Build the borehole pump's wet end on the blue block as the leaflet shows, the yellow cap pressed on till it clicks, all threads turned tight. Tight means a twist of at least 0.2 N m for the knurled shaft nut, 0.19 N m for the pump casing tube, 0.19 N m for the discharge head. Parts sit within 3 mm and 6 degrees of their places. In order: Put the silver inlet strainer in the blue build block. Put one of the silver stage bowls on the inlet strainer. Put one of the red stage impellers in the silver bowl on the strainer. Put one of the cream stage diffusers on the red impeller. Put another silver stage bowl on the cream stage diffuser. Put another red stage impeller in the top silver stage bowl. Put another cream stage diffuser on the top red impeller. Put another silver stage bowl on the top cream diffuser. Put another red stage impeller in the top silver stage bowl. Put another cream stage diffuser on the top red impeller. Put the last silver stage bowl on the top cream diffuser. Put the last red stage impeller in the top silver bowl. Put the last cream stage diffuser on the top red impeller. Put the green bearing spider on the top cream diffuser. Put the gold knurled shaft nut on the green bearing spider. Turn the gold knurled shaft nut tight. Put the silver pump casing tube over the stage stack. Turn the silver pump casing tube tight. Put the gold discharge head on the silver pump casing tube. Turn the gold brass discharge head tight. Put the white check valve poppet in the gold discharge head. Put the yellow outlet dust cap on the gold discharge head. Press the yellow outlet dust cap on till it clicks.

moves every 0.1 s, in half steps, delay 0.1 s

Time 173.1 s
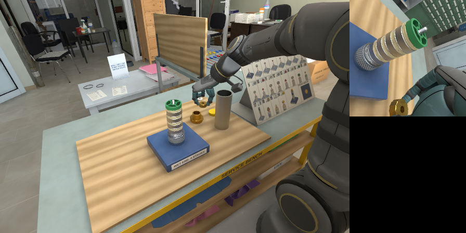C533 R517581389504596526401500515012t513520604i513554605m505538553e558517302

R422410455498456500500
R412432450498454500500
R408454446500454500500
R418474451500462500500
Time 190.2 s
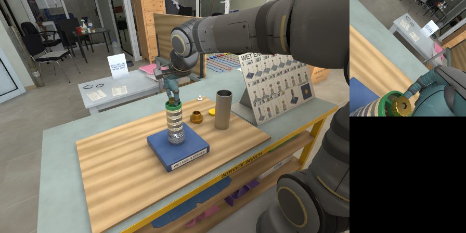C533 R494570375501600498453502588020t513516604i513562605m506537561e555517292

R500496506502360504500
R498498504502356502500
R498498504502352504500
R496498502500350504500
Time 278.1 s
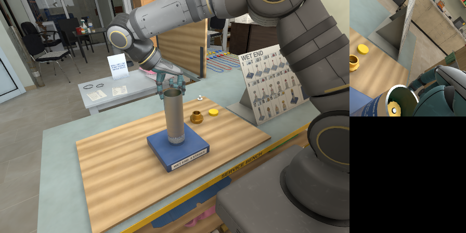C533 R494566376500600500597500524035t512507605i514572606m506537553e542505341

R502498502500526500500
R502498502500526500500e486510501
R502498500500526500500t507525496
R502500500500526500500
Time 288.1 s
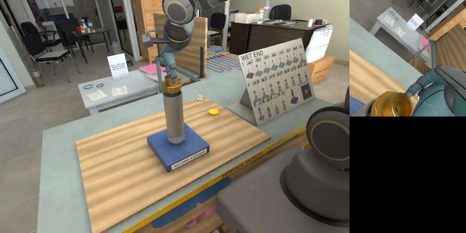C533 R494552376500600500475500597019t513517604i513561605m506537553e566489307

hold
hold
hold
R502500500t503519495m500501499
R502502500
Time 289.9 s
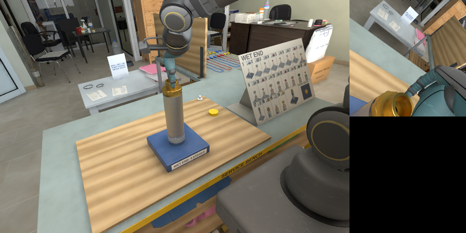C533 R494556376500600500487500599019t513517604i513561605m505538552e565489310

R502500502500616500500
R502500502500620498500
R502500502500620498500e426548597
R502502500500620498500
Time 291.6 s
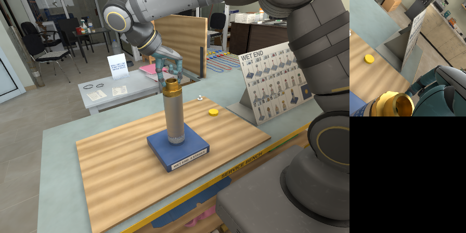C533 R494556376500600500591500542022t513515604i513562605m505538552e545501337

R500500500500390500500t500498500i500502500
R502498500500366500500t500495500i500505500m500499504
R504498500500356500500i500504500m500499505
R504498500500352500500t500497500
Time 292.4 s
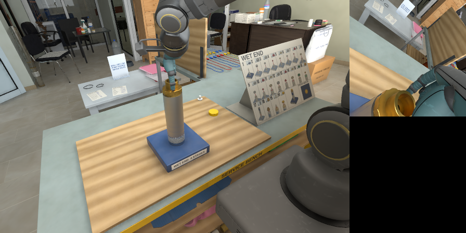C533 R494557375501600498481502598029t513510604i513568605m505537560e565490310

R500494506502386504500
R500494506502388504500m500499501
R498496506502384502500t500501500
R498498504502374502500
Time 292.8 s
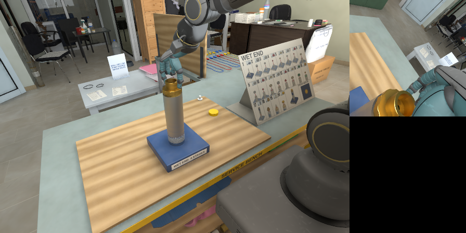C533 R495556376501600499426502567029t513510604i513568605m505537562e569489307

R496498504502364504500
R496498502500358504500
R498498502500352504500
R500498502498350504500
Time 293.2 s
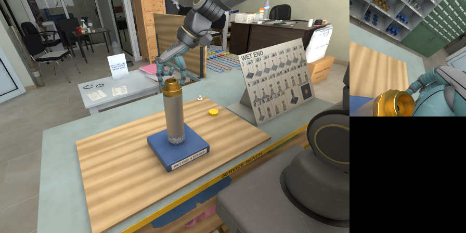C533 R494556376502600500400502502028t513510604i513568605m505536562e565490318

R502500502498350502500
R502500502498350502500
R502500502498376500500
R502500502498420500500
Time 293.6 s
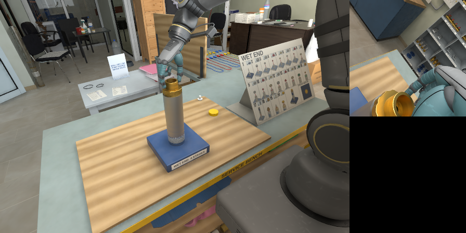C533 R494556376500600501431501427028t513511604i513568605m505536562e556497335

hold
hold
hold
hold
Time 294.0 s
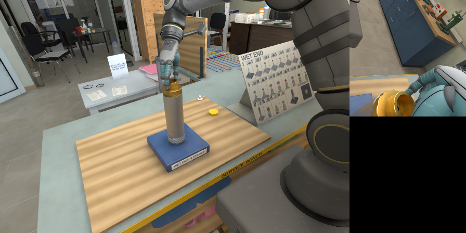C533 R494556376500600500460500408028t513511604i513568605m505536562e551502342

hold
hold
R500498500
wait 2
R500500498500502500500t500505500i500495500
R500500498500504500500
R500500498500506500500t500505500i500495500
R500498500500512500500t500504500i500495500
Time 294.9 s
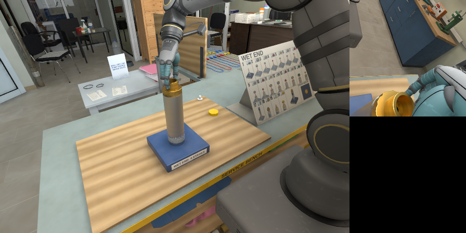C533 R494556376500600500460500408025t513512604i513566605m505536562e551501341

R502498500500524500500t500499500i500495500
R502498500500542500500t500503500i500497500
R502498500500576500500t501511498i501490498m500500498
R502500502500610500500t502519496i502484496m500500497
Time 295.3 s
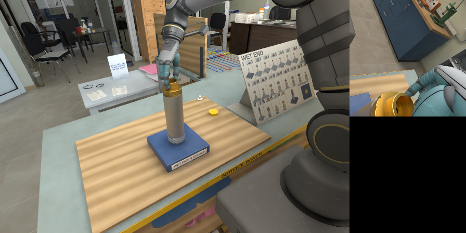C533 R494556376500600500450500414022t513514605i513562606m505536562e553500339

R502500502500634500500t502520496i502482495
R502498500500644502500t503521495i502481494m500500497
R502498500500648502500m500500497
R502498500502646502500
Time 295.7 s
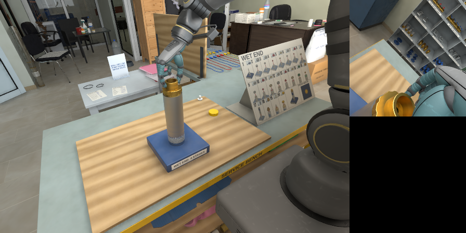C533 R494556376501600500407501462019t511516604i514560605m505536559e561492326

R502498500502638500500t505520495i501482495m500500497
R502500500502628500500
R502498500500618502500
R500498500502612502500m500500498
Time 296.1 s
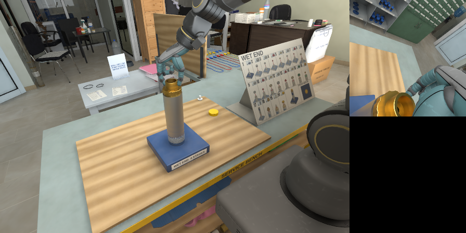C533 R494556376501600500408501539018t511518604i513561605m506536556e568489311

R500500500502610502500
R500500500502614500500
R500500500502620500500t503517496m500501499
R500498502502630498500
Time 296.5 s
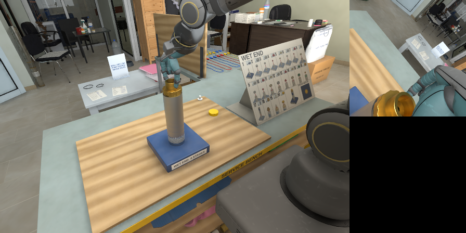C533 R494557375500600499448501585018t512519604i512562605m506536554e568489306

R500498502504638498500
R500496502504644500500e439524625
R500498502504648500500
R500498502502650500500
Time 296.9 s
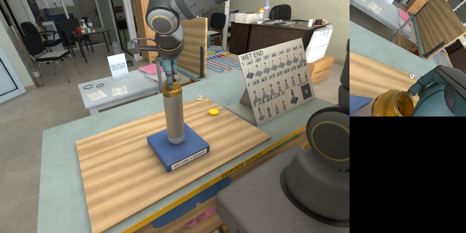C533 R494557375500600498518502598018t513519604i512562605m506537553e561491318

R500498502502650498500i504478494m500501499
R500498500500630496500
R500498500500586494500
R500498500500544496500
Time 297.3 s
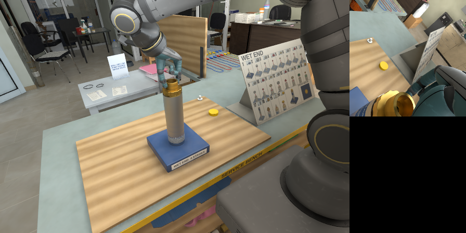C533 R494556376498600500584501555019t512518604i513562605m505538553e548499335

hold
hold
hold
R500498500500496500500t503514497i501483496
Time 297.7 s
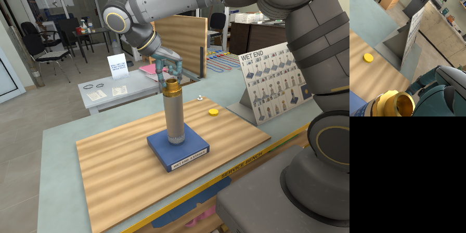C533 R494556376500600500592500538019t512518604i514562606m505538552e545502338

R500498500500490500500t501505499i500494499
R500498500500476500500t500499500i500501500
R500498500498458500500t500499500i500501500
R500498502498424500500t500498500i501501500
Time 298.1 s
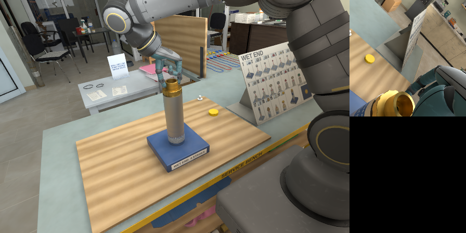C533 R494556376500600500591500542020t512517604i514563606m505538552e545501337

R502498502500390500500t500498500i501501500
R502500500500366500500t499494500i500503500m500500501
R502500500502356500500t500495500i499504500m500499504
R502500498500352500500m500500505
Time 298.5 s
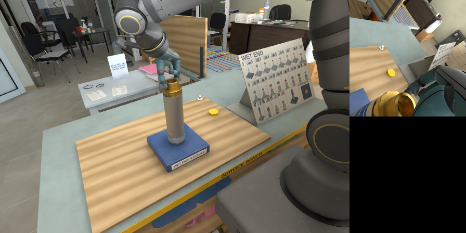C533 R494556376500600499558501582024t512515604i515566606m505538553e554494329

R502500500500352500500i499501500m500500505
R502498500502362500500m500500505
R500496504502372502500m500499504
R500494506502382504500m500499504
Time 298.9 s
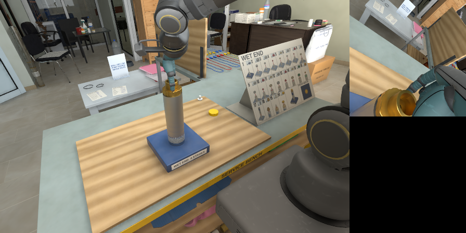C533 R494557375501600498481502598029t512511604i513568606m505538558e565489309

R500494508502386504500
R500496508502388504500
R500496506502382502500
R498498504502374502500
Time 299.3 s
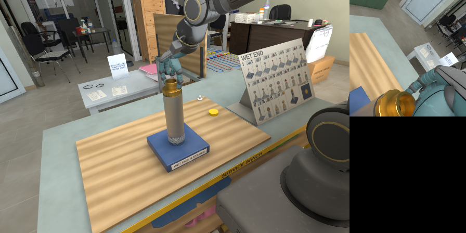C533 R494557375501600499426502567029t512511604i513568606m505537562e568489307

R496498502502366504500
R496498502500358504500
R498498502500352504500
R500498504500350504500
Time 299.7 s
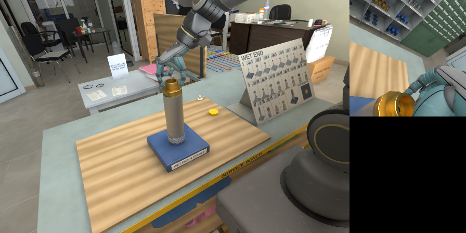C533 R494557375502600500400502502029t512511604i513568606m505537562e565490317

R500498502498350502500
R502500502498350502500
R502500502498376500500
R502500502498420500500
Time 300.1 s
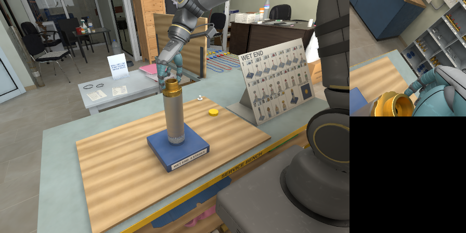C533 R494556375500600501431501427029t512511604i513568606m505537562e556496335

hold
hold
hold
hold
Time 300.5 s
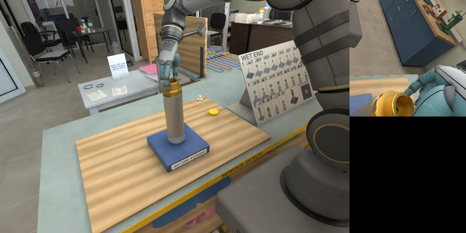C533 R494556376500600500460500408029t512511604i513568606m505537562e551501342

R502500500500502500500t500503500i499498499
R502500500500504500500t500505500i499495499
R502500502500508500500
R502498502500512500500t500504500i500495500
R502498502500524500500t500499500i500496500
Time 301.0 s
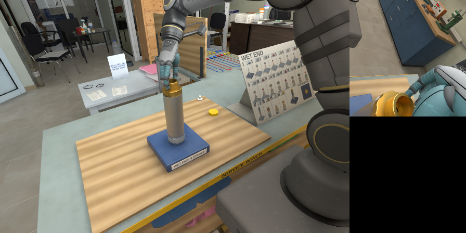C533 R494556376500600500459500409024t512514604i512564605m505537562e552501341

R502498500500542500500i500496500
R502498500500576500500t501504500i501497500
R500500500500610500500t501512498i501490498m500500498
R502500502500632500500m500500497
